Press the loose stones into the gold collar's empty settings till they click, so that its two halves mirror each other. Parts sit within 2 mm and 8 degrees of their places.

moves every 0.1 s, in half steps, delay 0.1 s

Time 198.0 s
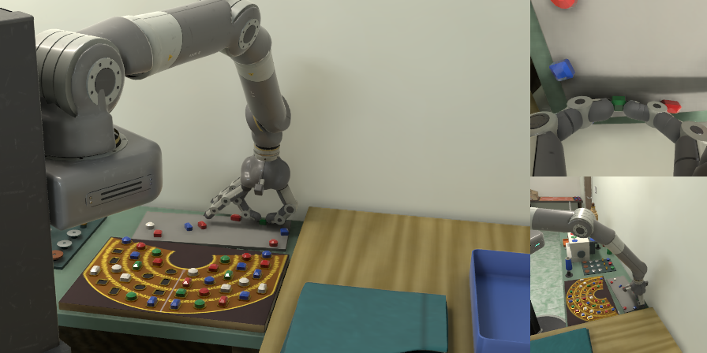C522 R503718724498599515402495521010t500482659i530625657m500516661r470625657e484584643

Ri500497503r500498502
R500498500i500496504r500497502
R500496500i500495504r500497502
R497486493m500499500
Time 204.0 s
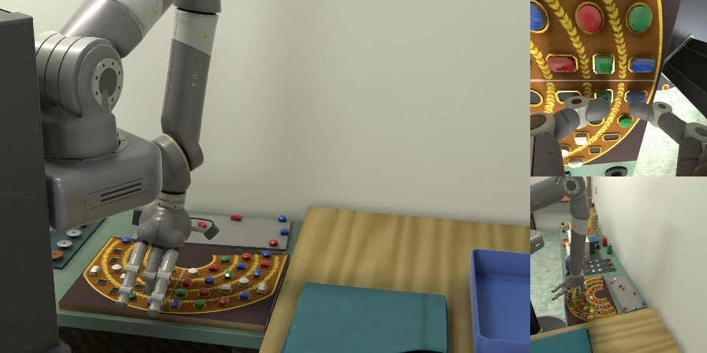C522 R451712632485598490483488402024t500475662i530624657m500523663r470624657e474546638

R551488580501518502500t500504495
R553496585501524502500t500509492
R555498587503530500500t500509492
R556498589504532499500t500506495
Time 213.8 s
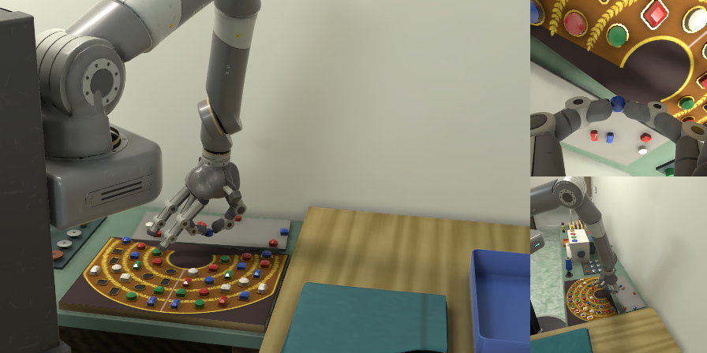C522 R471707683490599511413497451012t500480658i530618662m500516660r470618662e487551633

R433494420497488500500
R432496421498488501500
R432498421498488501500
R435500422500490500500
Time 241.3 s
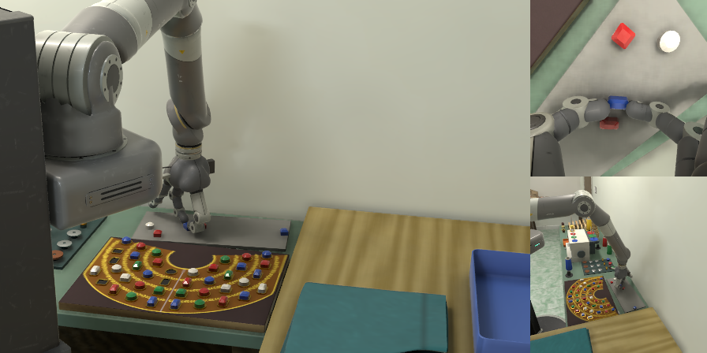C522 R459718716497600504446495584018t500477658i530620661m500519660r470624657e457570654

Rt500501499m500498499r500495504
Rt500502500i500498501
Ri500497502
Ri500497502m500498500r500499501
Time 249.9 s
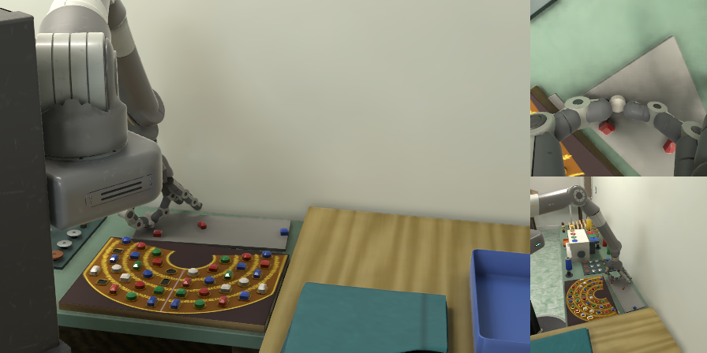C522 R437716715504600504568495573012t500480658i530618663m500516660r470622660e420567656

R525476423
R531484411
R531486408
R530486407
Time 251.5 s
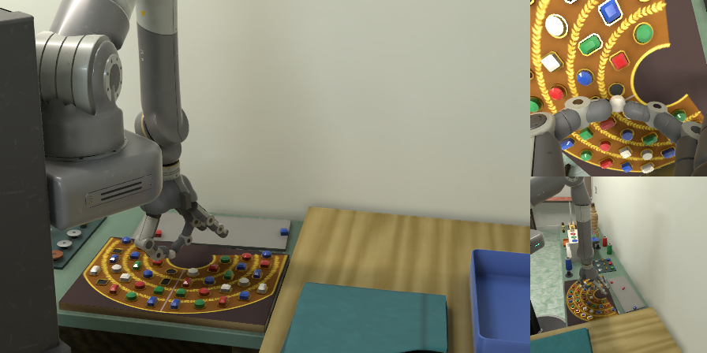C522 R455706658504600504568495573012t500480658i530618663m500516660r470621660e449539644

R500532500
R500536500
R500530500
R502520499
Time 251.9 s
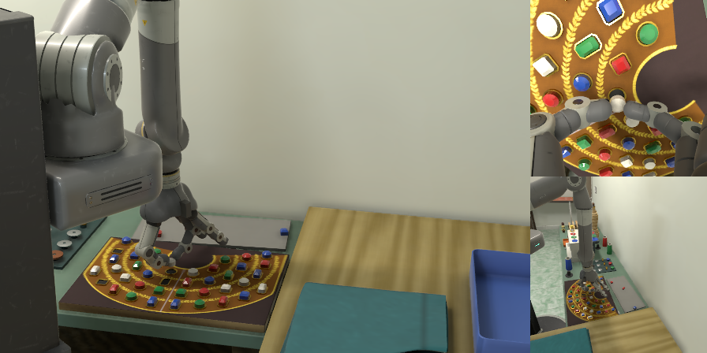C522 R455713658504600503568495573012t500480658i530618663m500516660r470621660e450546648

R501514502
R500508500
hold
hold
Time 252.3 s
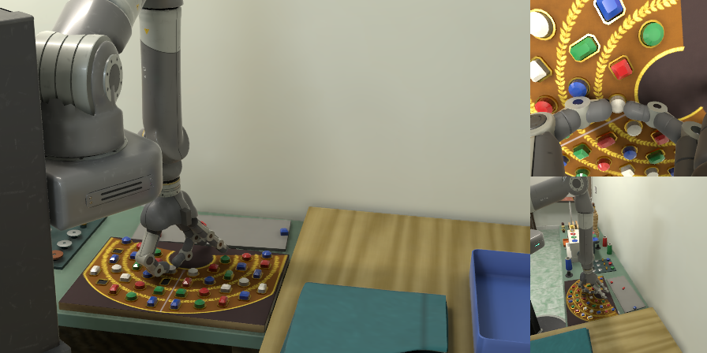C522 R455715658504600504568495573012t500480658i530618663m500516660r470621660e451548648

hold
R500498500t500501500i500502499m500499500
R500494500t500500501i500501500m500499500
R500488500t500498500m500502500
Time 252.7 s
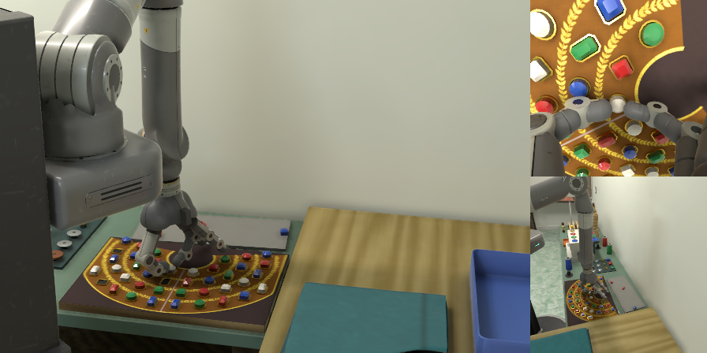C522 R455715658504600504568495573012t500480658i530618663m500516660r470621660e451548648

R503484500502500499500t500497500m500503500
R513486513506500495500t500498500i500501499r500501499
R523492525511500491500t500499500i500504497m500502500r500502498
R518500519509500492500i500506495r500503497
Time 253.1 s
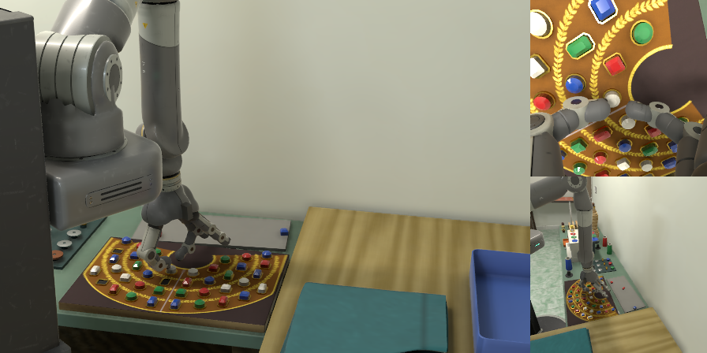C522 R457712660506600507568491573017t500478658i530618663m500518660r470621661e450545647

R506506508m500501500r500504496
R501514502i500504497r500505496
R500522500i500502498
R501530502
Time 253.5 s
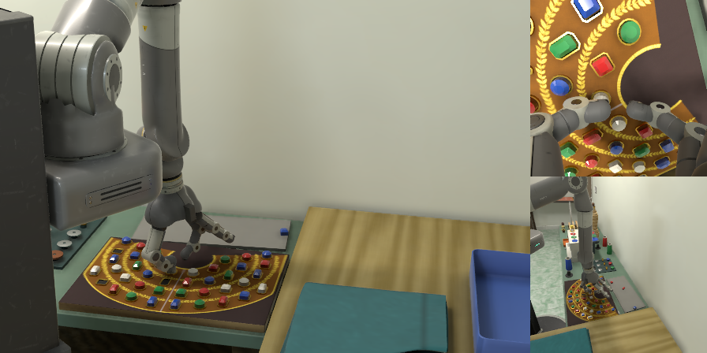C522 R458714661508599509568487573016t500480655i530623658m500519660r470623658e450547648

R503536503
R505532506t500497506i500503497
Rt500495510i500503497
Rt500493512
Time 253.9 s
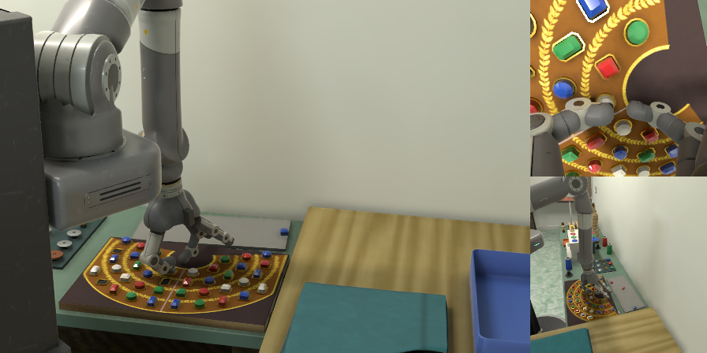C522 R458715660507599508568489573013t500483650i530622660m500519660r470625657e451548649

Rt500492513
R508524509t500494511i500503497m500499500
R508508509t500494508i500502498m500497499r500499501
R507490512t500497505i500499500m500493497r500496504
R508476529502502496500t500497505i500505496m500501500r500500499
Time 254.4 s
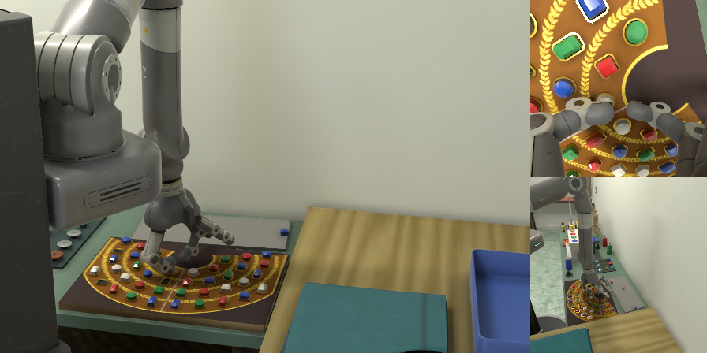C522 R458714661507599509568489573014t500481654i530621660m500519660r470625657e451547648

R508466548502506499500i500503497m500502501r500501499
R508470573500514500500t500500501i500506494
R514486594497524503500i500505496
R514494604497528503500i500503497
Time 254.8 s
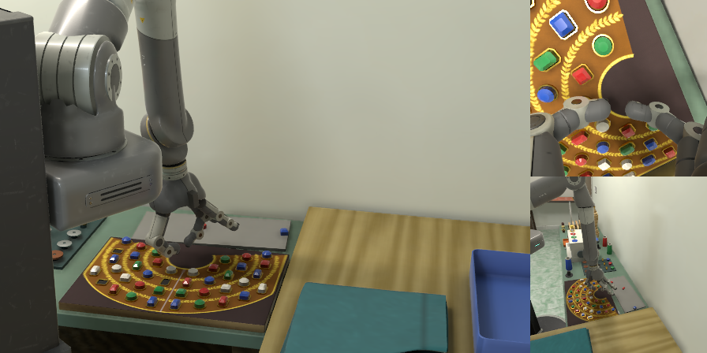C522 R461709671509599509571488569016t500479658i530620661m500518660r470622660e445543647

R513496602497530503500i500503497
R513496602498530504500i500505496
R513498602498530504500i500503497
R515502601498528504500
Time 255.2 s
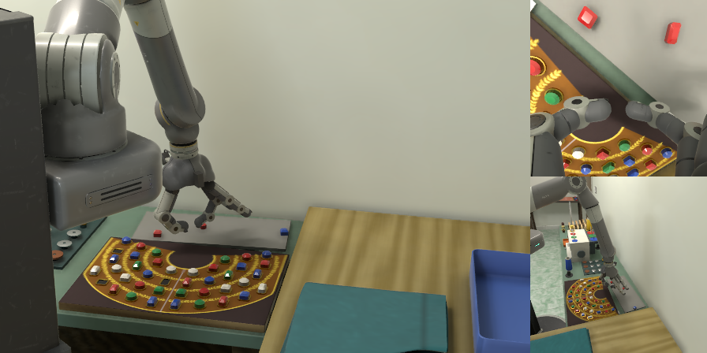C522 R464708694507600504586492551016t500479658i530619662m500518660r470623659e434551652

R514504597500524503500i500505496
R510506579501516502500i500503497
R507506556
R505504529502502499500i500505496
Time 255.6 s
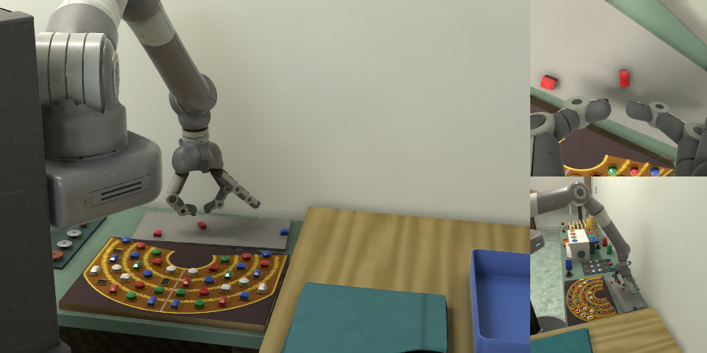C522 R467708714505600501594495535016t500479658i530620661m500518660r470623658e432565656

Ri500505496
R500500500
Ri500504496
R500502500i500502498
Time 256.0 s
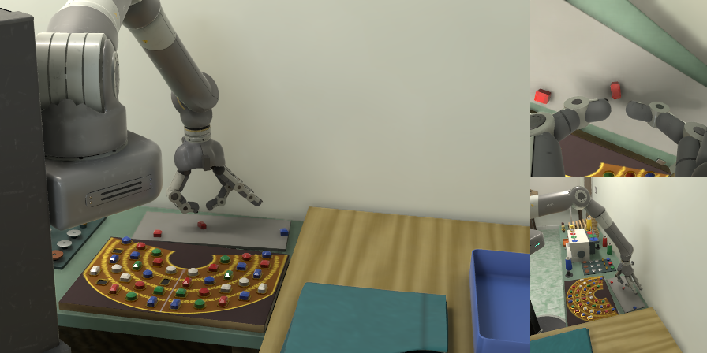C522 R468709718505600501594495534016t500479658i530623659m500518660r470623658e432569657

R500512500
R500522500
R500528500
R500528500501500502500
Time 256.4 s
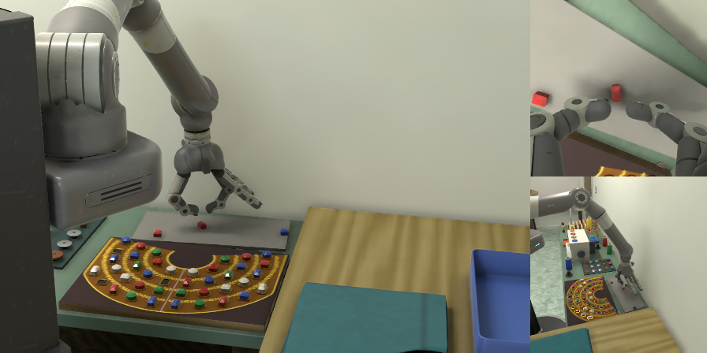C522 R467711718505600501594495534016t500479658i530625657m500518660r470623658e432571657

R502524499
R502520499
R498514501
R497508500
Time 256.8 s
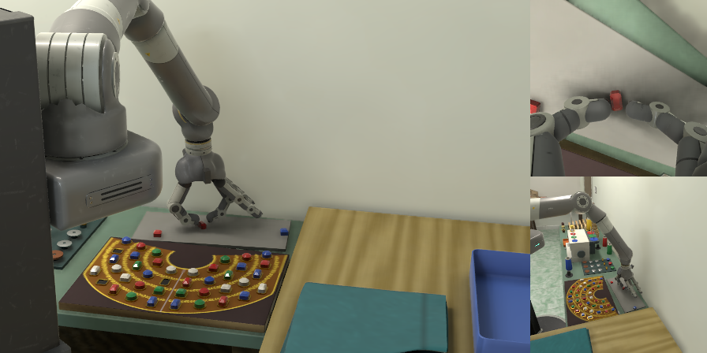C522 R468717718505600502594495534016t500479658i530625657m500518660r470623658e433576658

R499504498
hold
hold
Rt500504500m500496500
Rt500505500m500495500
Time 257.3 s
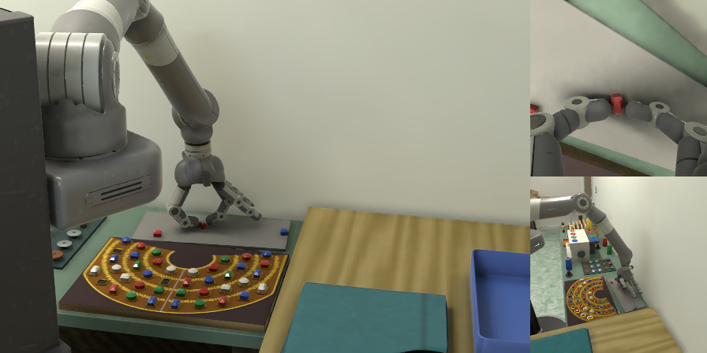C522 R467718718505600502594495534016t500479658i530625657m500518660r470623658e433576658

Rt500505500m500495500
Rt500504500m500495500
Rt500504500m500495500
Rt500499499i500499501m500498499r500501499
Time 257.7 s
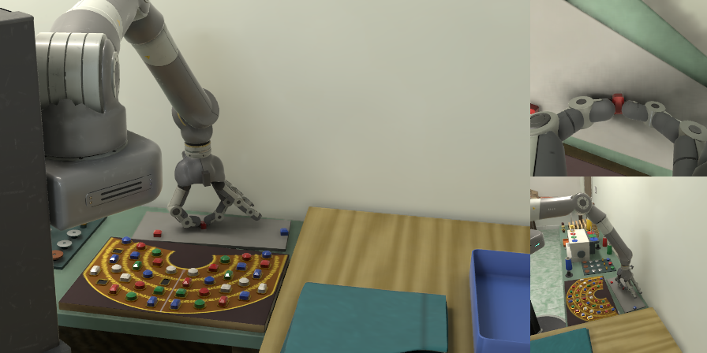C522 R467718718505600502594495534007t500484658i530625657m500514661r470623659e433576658

Ri500497503r500499500
Ri500495504r500499501
Rt500501499i500497503m500498499
Rr500501499
